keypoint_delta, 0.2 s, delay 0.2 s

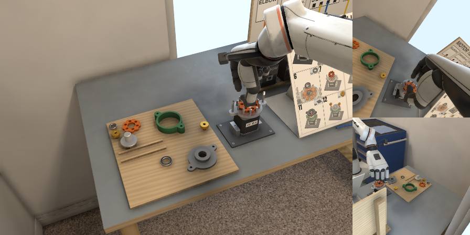R 142 508 632, 0 100 1, -14 -1 99, 12, tips 24 42 155, 25 91 157, 9 62 105, -14 57 94, -30 55 84. Camera 635, -5 67 74, 100 7 0

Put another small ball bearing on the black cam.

R410487507497499490503499507t499495500i499506500m500500499r500499499l500500499
